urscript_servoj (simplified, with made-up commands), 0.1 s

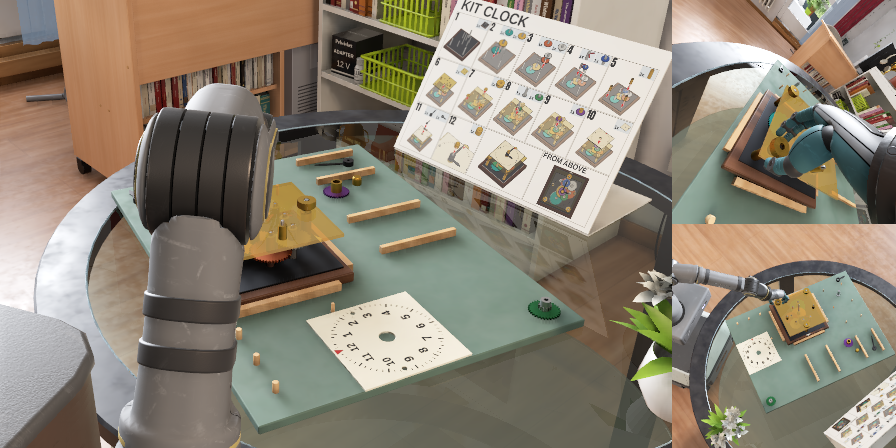R joints -5 19 15 97 9 30 -24, 528 192 97, 0 -2 -100, 82 58 -2, 33, tips 12 17 104, 20 63 105, 6 62 105. Torso joints 229. Base. Camera -297 -236 649, 83 28 -49, 34 -94 3
servoj([-0.0833, 0.3230, 0.2658, 1.6966, 0.1605, 0.5292, -0.4221])
rq_move(150)
set_thumb([0.012, 0.017, 0.104])
set_index([0.020, 0.063, 0.105])
set_middle([0.006, 0.062, 0.105])
set_torso([0.229])
set_base([0.000, 0.000, 0.0000])

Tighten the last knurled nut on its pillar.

servoj([0.1847, 0.5142, 0.5158, 1.4753, 0.3618, 0.8445, -1.1382])
rq_move(149)
set_thumb([0.013, 0.017, 0.104])
set_base([0.000, 0.000, 0.0001])
